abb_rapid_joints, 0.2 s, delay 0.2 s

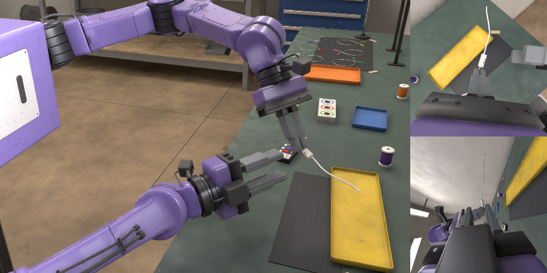R joints 40 19 131 93 6 11 -73, 641 62 991, 71 69 13, 24 -6 -97, 30. L joints 106 42 78 84 80 65 -29, 667 157 988, 46 -31 -83, -75 -63 -18, 1. Torso joints 684. Camera 731 -574 1381, -29 84 -47, 95 32 0
T_ROB_R: MoveAbsJ [39.5,18.6,131.0,92.9,5.9,11.0,-72.6], vmax, fine, tool0;
T_ROB_R: g_MoveTo 29.7;
T_ROB_L: MoveAbsJ [105.6,41.9,77.6,83.7,79.6,65.3,-28.9], vmax, fine, tool0;
T_ROB_L: g_MoveTo 0.7;
Set_torso [684.5];

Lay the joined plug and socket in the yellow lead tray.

T_ROB_R: MoveAbsJ [28.7,29.8,135.3,108.9,4.3,11.9,-71.1], vmax, fine, tool0;
T_ROB_L: MoveAbsJ [100.3,28.6,77.0,55.0,86.1,66.6,-79.1], vmax, fine, tool0;
T_ROB_L: g_MoveTo 0.0;
